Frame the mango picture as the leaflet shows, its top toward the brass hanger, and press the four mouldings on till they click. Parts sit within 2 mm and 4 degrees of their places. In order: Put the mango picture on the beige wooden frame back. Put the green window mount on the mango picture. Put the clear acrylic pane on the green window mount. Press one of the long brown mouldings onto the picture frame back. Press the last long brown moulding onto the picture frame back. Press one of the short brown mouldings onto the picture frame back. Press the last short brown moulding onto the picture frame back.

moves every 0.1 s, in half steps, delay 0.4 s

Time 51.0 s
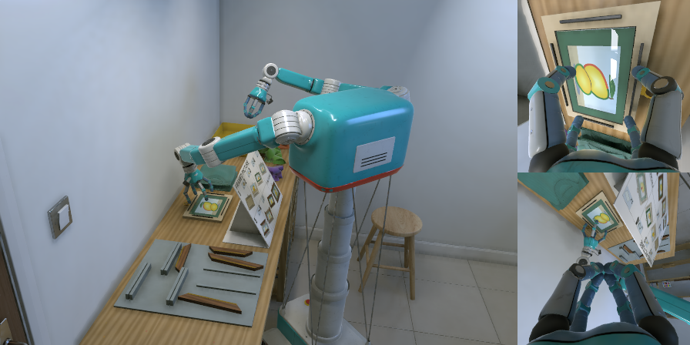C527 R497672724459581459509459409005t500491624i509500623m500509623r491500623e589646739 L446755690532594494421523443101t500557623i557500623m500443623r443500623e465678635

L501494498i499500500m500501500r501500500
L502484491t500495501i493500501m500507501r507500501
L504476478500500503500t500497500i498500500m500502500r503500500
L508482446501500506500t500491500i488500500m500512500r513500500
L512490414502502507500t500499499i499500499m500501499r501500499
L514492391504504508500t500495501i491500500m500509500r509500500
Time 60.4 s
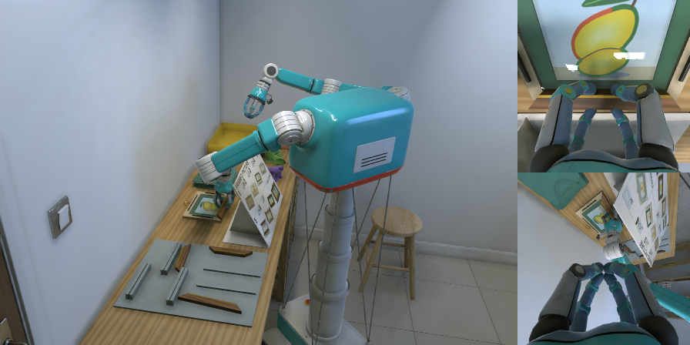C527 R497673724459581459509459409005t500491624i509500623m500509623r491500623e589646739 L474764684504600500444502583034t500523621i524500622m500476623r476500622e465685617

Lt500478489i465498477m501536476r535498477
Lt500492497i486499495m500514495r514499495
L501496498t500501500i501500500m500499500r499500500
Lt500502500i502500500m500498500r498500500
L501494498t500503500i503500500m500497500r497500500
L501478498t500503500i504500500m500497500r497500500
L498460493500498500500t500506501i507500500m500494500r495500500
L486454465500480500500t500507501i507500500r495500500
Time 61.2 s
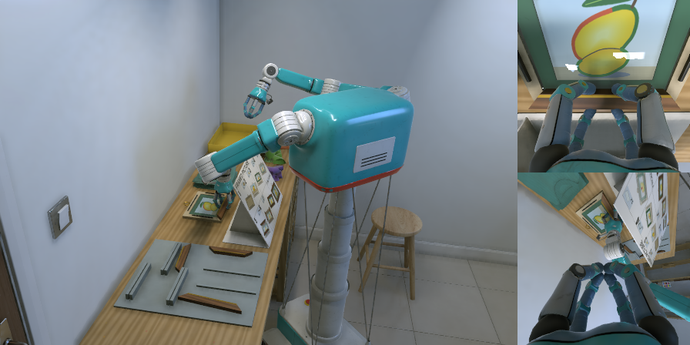C527 R497672724459581459509459409005t500491624i509500623m500509623r491500623e589646739 L474764684504600500444502583039t500526622i526500623m500473623r473500623e464685616

L471460431499460502500t500504501i504500500
L458474402497444500500r498500500
L452484387497436500500
L450490383499432502500
L450490383499432502500t500501500
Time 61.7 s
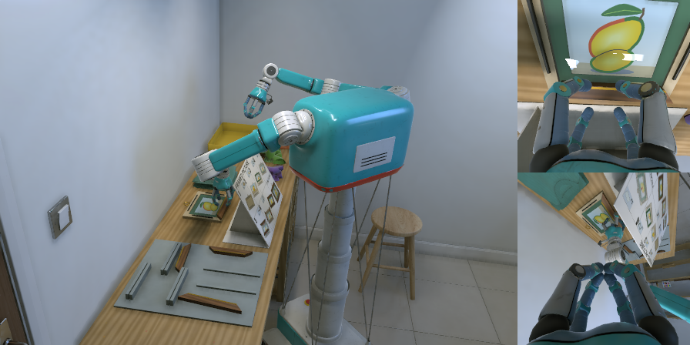C527 R497672724459581459509459409005t500491624i509500623m500509623r491500623e589646739 L469756674503600500428502570052t500533623i533500623m500467623r467500623e461679608

L451490381499432502500
L455490379499430502500
L461490379497430500500
L467490376497428500500i501500500m500499500r499500500
L477490376499428502500e515416446
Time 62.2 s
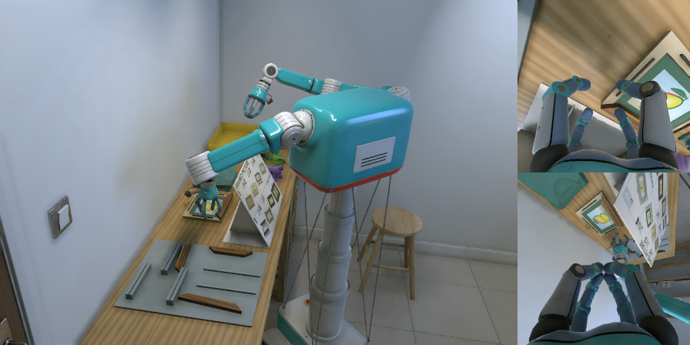C527 R497672724459581459509459409005t500491624i509500623m500509623r491500623e589646739 L456754643503600500401502512053t500533623i533500623m500467623r467500623e461667581

L489490374499426502500
L497490373499426502500
L507490373499426502500t500501500r499500500
L517490373499426502500
L526490375499428502500
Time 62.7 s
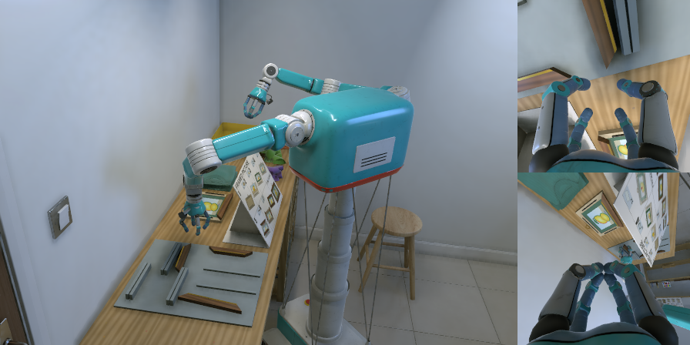C527 R497672724459581459509459409005t500491624i509500623m500509623r491500623e589646739 L449752612502600500412502452054t500534623i534500623m500466623r466500623e465646565

L535490379499430502500
L538490389499434502500
L525492429500458500500
L509496474
hold
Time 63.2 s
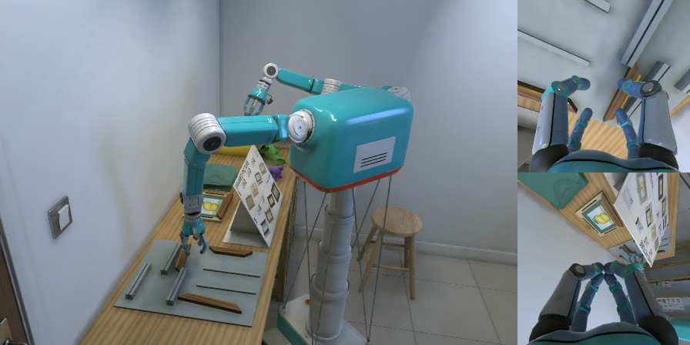C527 R497672724459581459509459409005t500491624i509500623m500509623r491500623e589646739 L455750575501600500469500405055t500534623i534500623m500466623r466500623e467627564

Le495496506
L500496500
hold
hold
Le494500505
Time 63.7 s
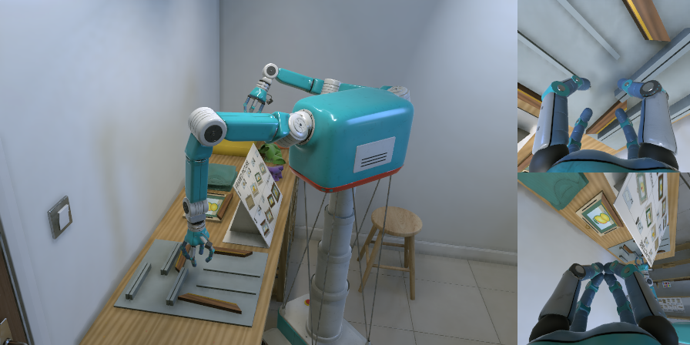C527 R497672724459581459509459409005t500491624i509500623m500509623r491500623e589646739 L457750570501600500480500402055t500534623i534500623m500466623r466500623e467625565

hold
hold
hold
L504496495
Le497498508
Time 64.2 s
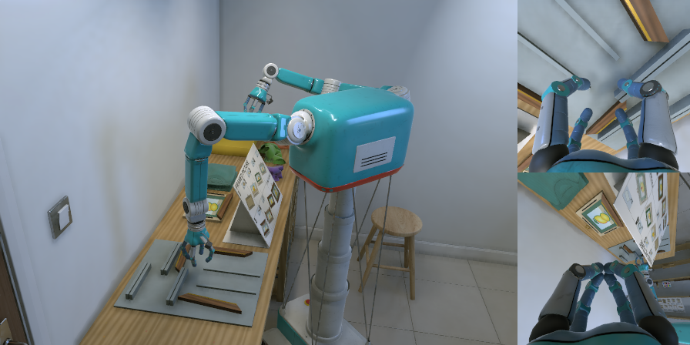C527 R497672724458581459509459409005t500491624i509500623m500509623r491500623e589646739 L457750570501600500480500402055t500534623i534500623m500466623r466500623e466624566

hold
L499496502502498501500
hold
L502498497
Le497500508
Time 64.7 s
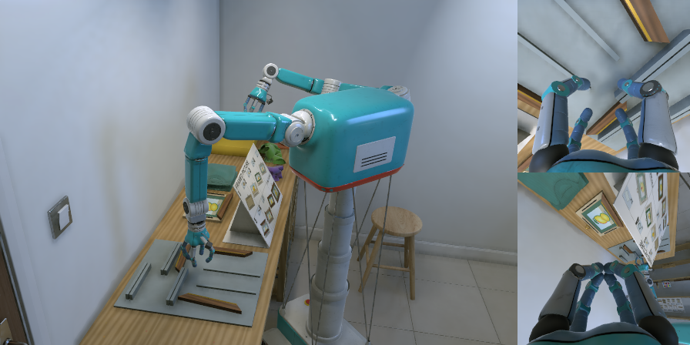C527 R497672724459581459509459409005t500491624i509500623m500509623r491500623e589646739 L457750570501600500480500402055t500534623i534500623m500466623r466500623e466624567

hold
L500496500i501500500m500499500
L506496489500496500500
L511496478500490500500
L512496477500486500500
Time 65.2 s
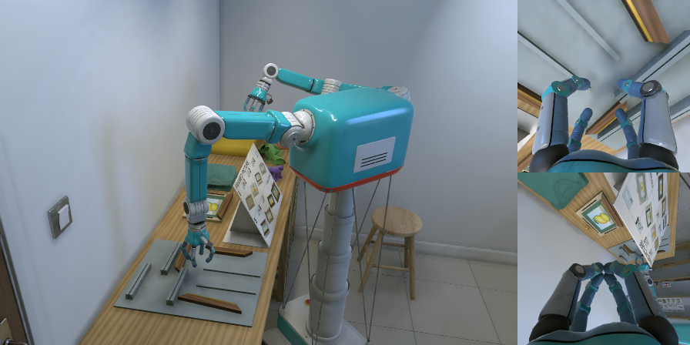C527 R497672724459581459509459409005t500491624i509500623m500509623r491500623e589646739 L457750570501600500481500402055t500534623i534500623m500466623r466500623e466624568

L509496477500486500500
L507496478499486502500
L509494477499488502500
L509494477500488500500
L511496476500488500500
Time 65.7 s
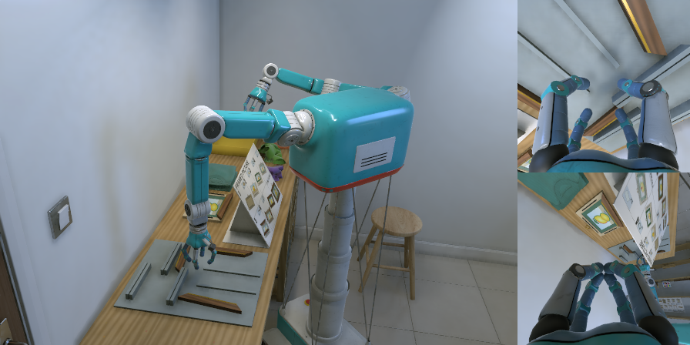C527 R497672724459581459509459409005t500491624i509500623m500509623r491500623e589646739 L459750565501600500490500401056t500534623i535500623m500465623r466500623e466624567

L511496476500486500500
L509496477501486498500
L507494478501488498500
L507496480501490498500
L507496480501490498500
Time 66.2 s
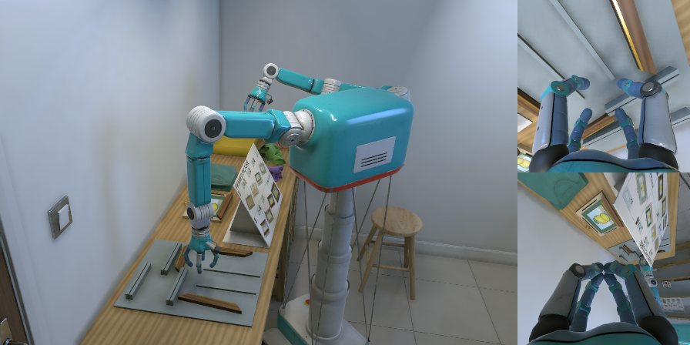C527 R497672724459581459509459409005t500491624i509500623m500509623r491500623e589646739 L462750559500600499502499400056t500534623i535500623m500465623r466500623e466624566

L508496483501490498500
L508496483500490500500
L508496483500490500500
L508496483500490500500
L508496483500492500500
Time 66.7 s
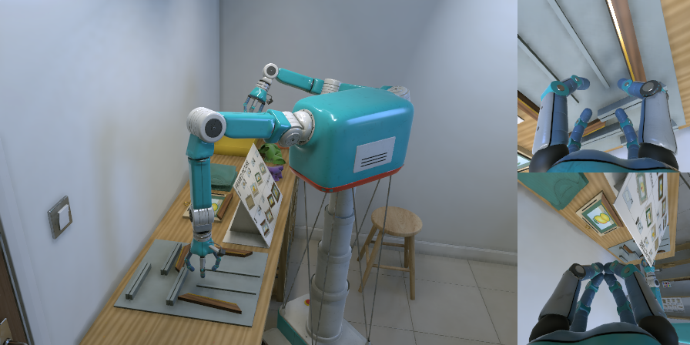C527 R497672724459581459509459409005t500491624i509500623m500509623r491500623e589646739 L463749554501600500512500401056t500534623i535500623m500465623r466500623e467624566

L509496482500492500500
L509496482500490500500
L508496483500490500500
L509498484500490500500
L512500484500490500500e494512505
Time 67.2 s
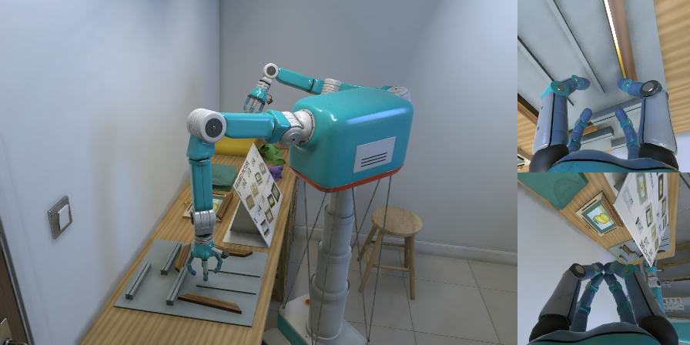C527 R497672724459581459509459409005t500491624i509500623m500509623r491500623e589646739 L466749549501600500522500402056t500534623i535500623m500465623r466500623e467624566

L511498481502488501500t500501500r499500500e488510516
L511496476500484503500e489510514
L511496478499488502500
hold
L502496497
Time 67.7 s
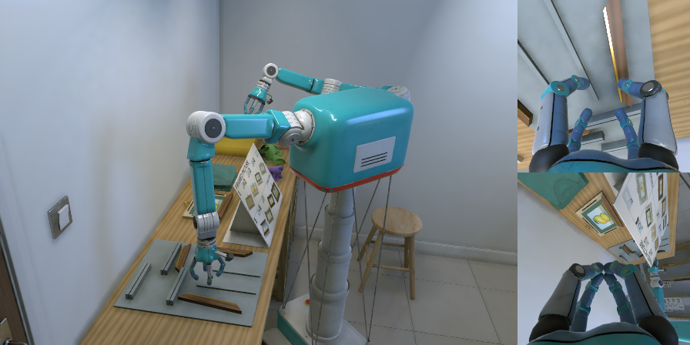C527 R497672724459581459509459409005t500491624i509500623m500509623r491500623e589646739 L468749545500600500530500405056t500535623i535500623m500465623r465500623e465626567

hold
hold
hold
hold
hold
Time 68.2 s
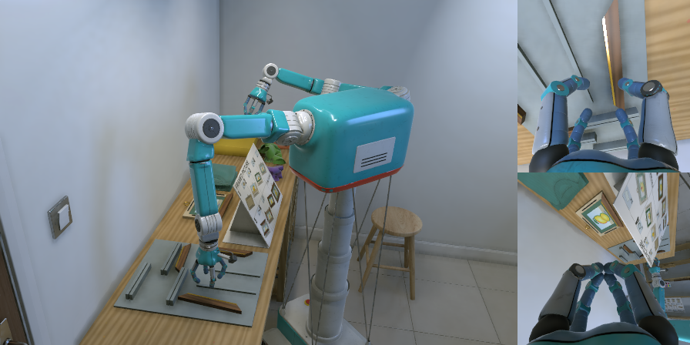C527 R497672724459581459509459409005t500491624i509500623m500509623r491500623e589646739 L469749542499600500535500406057t500535623i535500623m500465623r465500623e465627568

L500496497499500502500
L499498494497500500500
L499498492496500502500
L498496486493500502500
L498496483492500501500
L497496478490500503500
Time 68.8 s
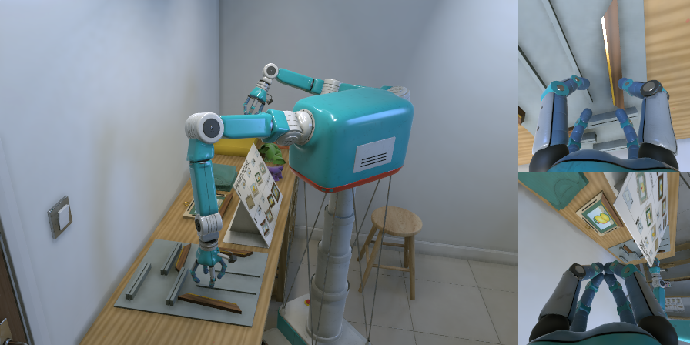C527 R497672724459581459509459409005t500491624i509500623m500509623r491500623e589646739 L469749542499600499535499406057t500535623i535500623m500465623r465500623e465627568

L498496476489500502500
L500494473487500500500
L501494471484498501500
L504494468484498498500
L508494469485498496500
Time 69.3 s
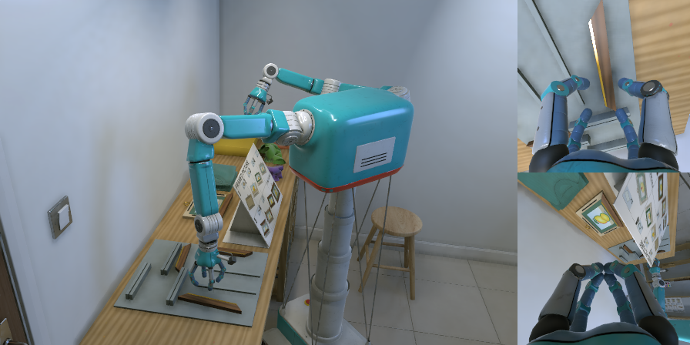C527 R497672724459581459509459409005t500491624i509500623m500509623r491500623e589646739 L468749537497600491536492407057t500535623i535500623m500465623r465500623e465628568

L512492467484498495500
L517490468485496494500
L520490470487496490500e502498497
L522492474488494489500e504502491
L525492476490494487500e502504494
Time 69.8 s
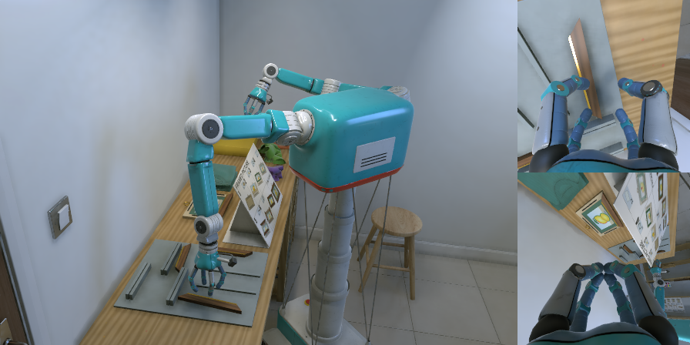C527 R497672724459581459509459409005t500491624i509500623m500509623r491500623e589646739 L470748527500597475537477410057t500535623i535500623m500465623r465500623e464629568

L529492481492492487500e499502502
L529494491495492486500
L530494497501492486500
L529496501504492488500e502504494
L528496503506490489500e496502505
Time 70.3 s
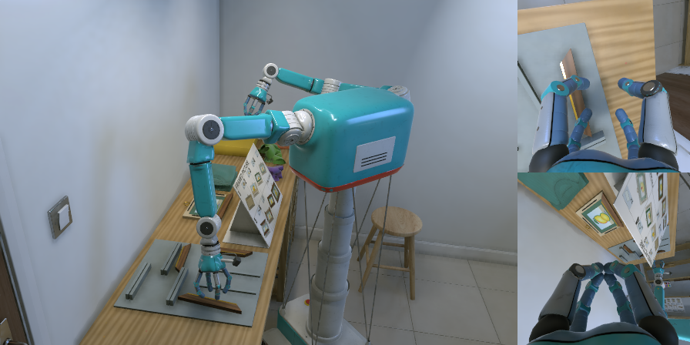C527 R497672724459581459509459409005t500491624i509500623m500509623r491500623e589646739 L477746521513593466539464415057t500535623i535500623m500465623r465500623e465629567

L524502515510490490500e495506506
L520502520514490491500e499504502
L513502520515492496500e500500500
L507504520516494499500e501500498
L501506523516494502500e501500498
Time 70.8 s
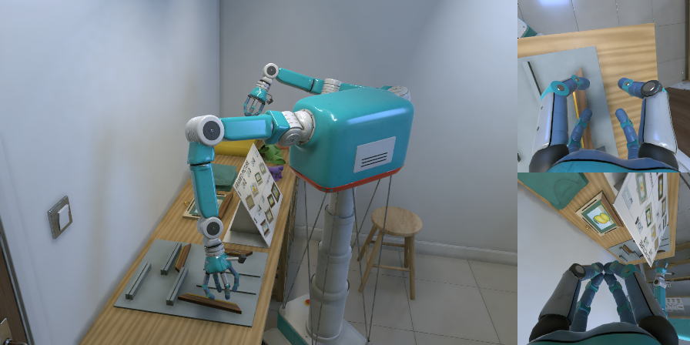C527 R497672724459581459509459409005t500491624i509500623m500509623r491500623e589646739 L484746523524593471541463417057t500535623i535500623m500465623r465500623e465630567

L493506522515494506500e500500500
L487504520516496509500e500500500
L484504518514498511500e500500500
L481504516510498513500
L479504512509498514500
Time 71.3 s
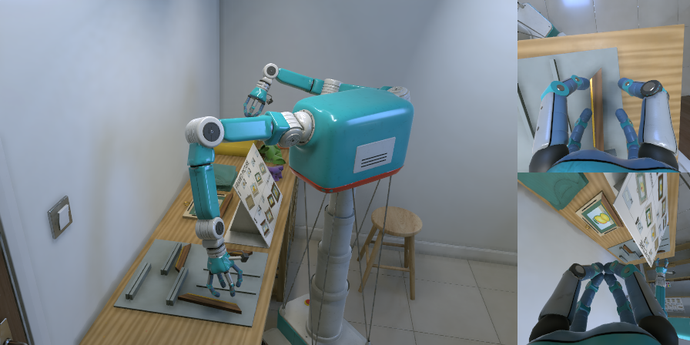C527 R497672724459581459509459409005t500491624i509500623m500509623r491500623e589646739 L485748529525596486547475415057t500535623i535500623m500465623r465500623e465631566

L478502509509498514500
L478502506506500515500
L478500506505502514500
L480498503503500512500
L482498501503500512500
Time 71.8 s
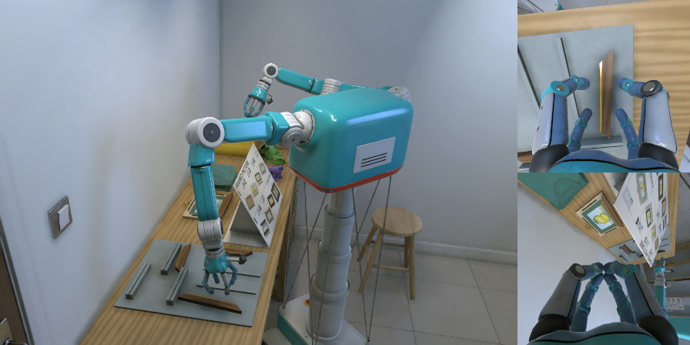C527 R497672724459581459509459409005t500491624i509500623m500509623r491500623e589646739 L479750533514599497550490414057t500535623i535500623m500465623r465500623e466631565

L484498498503500510500
L488498499501500508500e495502506
L491498498
L494498501500502503500
hold
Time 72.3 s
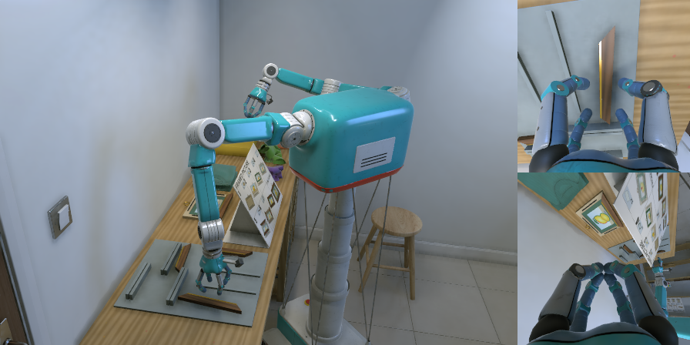C527 R497672724459581459509459409005t500491624i509500623m500509623r491500623e589646739 L473750534502600500551499414057t500535623i535500623m500465623r465500623e466631565

hold
L494538498e497538498
L488574499499502502500e495572496
Re500500500 L493572500e498570496
L498546499t500496500i496500500m500505500r504500500
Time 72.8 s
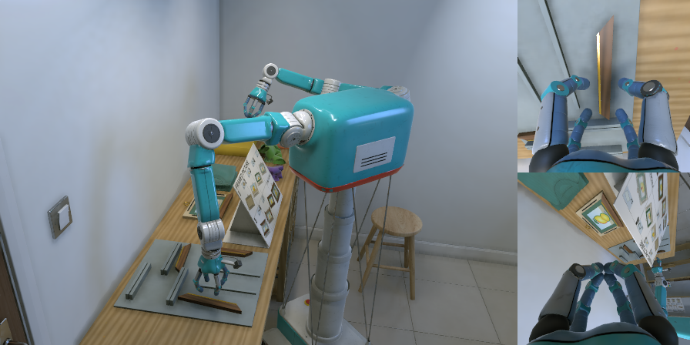C527 R497672724459581459509459409005t500491624i509500623m500509623r491500623e589646739 L472750534500600500550500413057t500535623i535500623m500465623r465500623e465632565

L501526498t500495500i495500500r505500500
L500516500t500495500m500505500
L500508500t500495500i495500500m500506500r505500500
Lt500495500i495500500m500506500r505500500
Lt500495500i495500500m500506500r505500500
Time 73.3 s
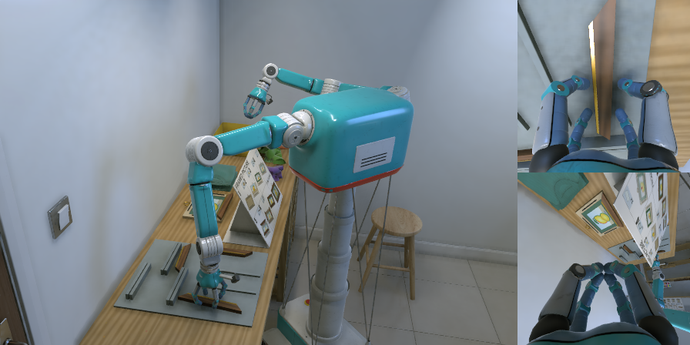C527 R497672724459581459509459409005t500491624i509500623m500509623r491500623e589646739 L471766534499600500549500413049t500532623i532500623m500469623r468500623e465647565

Lt500495500i495500500m500506500r505500500
Lt500494498i492500497m500509497r508500497
Lt500481491i473500486m500528485r527500486
L500494500t500470482i460500472m500541470r540500472
L500480500t500468479i458500467m500543465r542500468
L494460501
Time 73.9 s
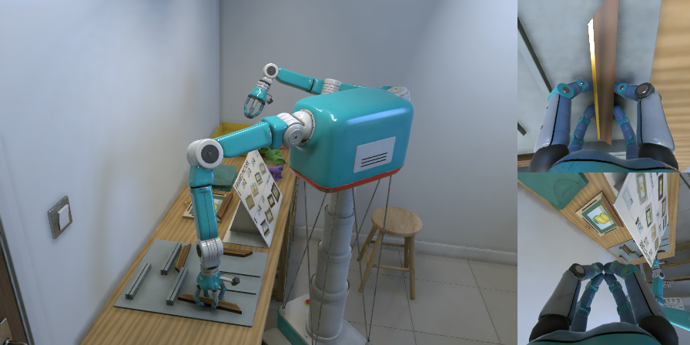C527 R497672724459581459509459409005t500491624i509500623m500509623r491500623e589646739 L471767534500600500549500413038t500526624i527500623m500474624r473500623e465648565

L474444508500504500500t500470480
L450436517500508497500
L425438527501510498500
L413446530500512500500
L420458540500516500500
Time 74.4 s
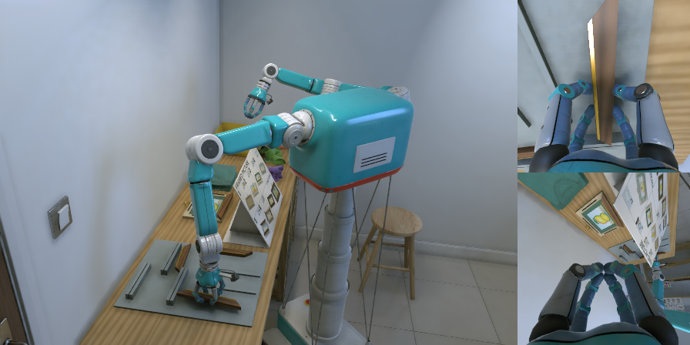C527 R497672724459581459509459409005t500491624i509500623m500509623r491500623e589646739 L467758535500600500547500412033t500523622i525500622m500476623r475500622e465640565

L433466553500518500500
L445474561498520499500
L459482572498522499500
L470488577500522500500
L476492582501524498500
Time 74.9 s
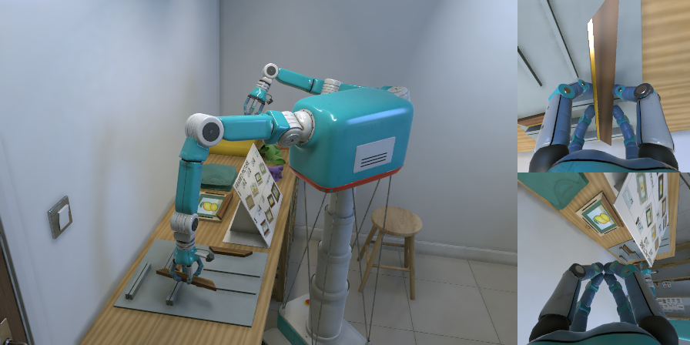C527 R497672724459581459509459409005t500491624i509500623m500509623r491500623e589646739 L448748545500600500536500407033t500523622i525500622m500476623r475500622e465627567

L479496592501526498500
L483498600500526500500
L486500609500528500500
L489502616500532500500
L491504620499534502500
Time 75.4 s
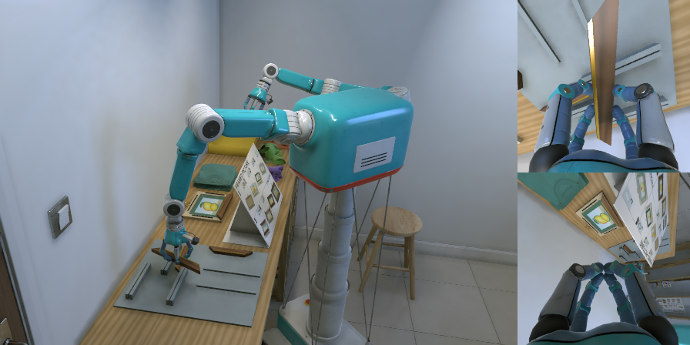C527 R497672724459581459509459409005t500491624i509500623m500509623r491500623e589646739 L438745570501600500513500401033t500523622i524500622m500476623r475500622e465624569

L494506622500532500500e475524541
L497508622500532500500e474528545
L499510619500532500500
L499510622502532501500
L501510623502532501500
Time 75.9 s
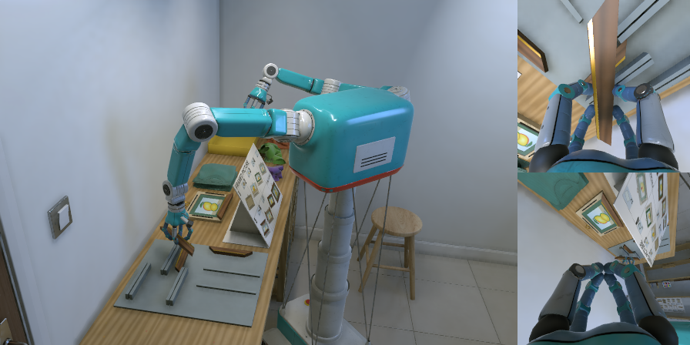C527 R497672724459581459509459409005t500491624i509500623m500509623r491500623e589646739 L436747603501600500483500401033t500523622i524500622m500476623r475500622e459627578

L501508623500532500500
L502508621500532500500
L502510621500532500500e487530588
L502510621500532500500e495530591
L502508621500532500500e501538590
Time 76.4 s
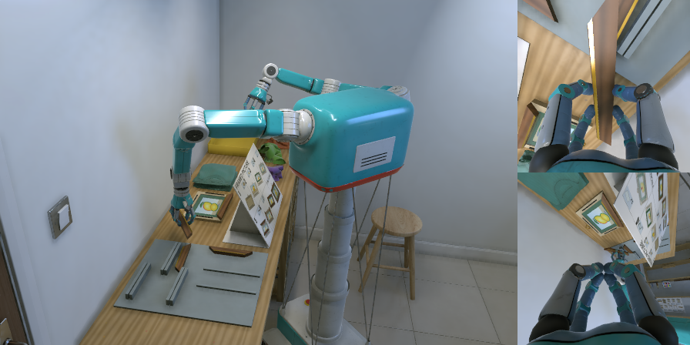C527 R497672724459581459509459409005t500491624i509500623m500509623r491500623e589646739 L436750633501600500457500410033t500523622i524500622m500476623r475500622e452636596

L502508621503530500500e507540585
L501510616503530500500e513542590
L501510613502530501500t500471481i459499468r541499469e520546587
L502510598500526500500
L503512577500520500500i459499468r541499469
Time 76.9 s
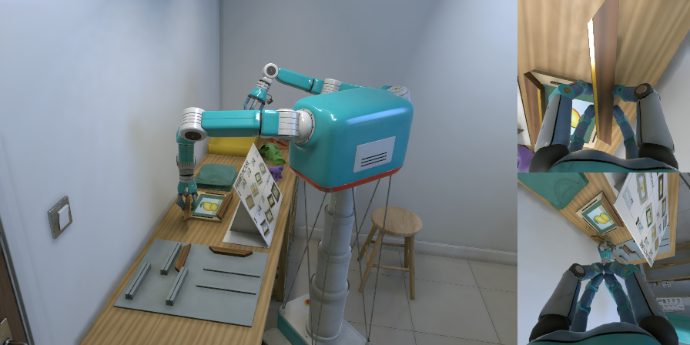C527 R497673724459581459509459409005t500491624i509500623m500509623r491500623e589646739 L437754669501600501430501429033t500523622i524500622m500476623r475500622e452645620

L501514548502514501500i459499468r541499469
L502516524i459499468r541499469
L500512507502502501500i459499468r541499469
L500504503i459499468r541499469
Li459499468r541499469
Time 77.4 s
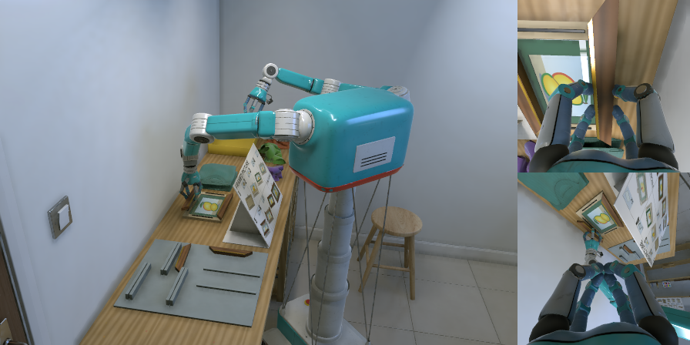C527 R497672724459581459509459409005t500491624i509500623m500509623r491500623e589646739 L437758690502600501418502443033t500523622i524500622m500476623r475500622e458657638

Li459498468r541498469
Li459498468r541498469
Li459498468r541498469
Li459498468r541498469
Lt500471482i459498468m500542465r541498469
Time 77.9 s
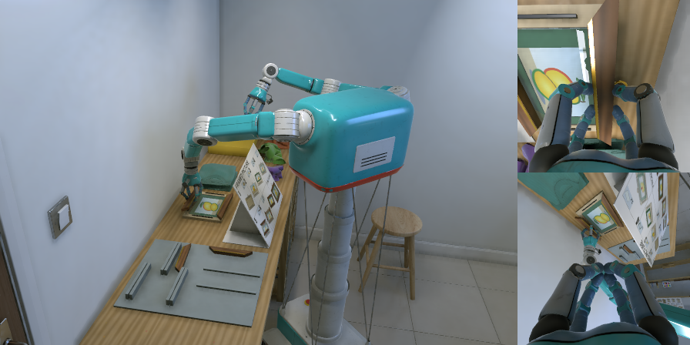C527 R497672724459581459509459409005t500491624i509500623m500509623r491500623e589646739 L437760691501600501417502444033t500523622i524500622m500476623r475500622e459659640

Li459498468r541498469
L503502500i459498468r541498469
L506510502501500498500i459498468r541498469
L508514503i459498468r541498469
L504514501i459498468r541498469
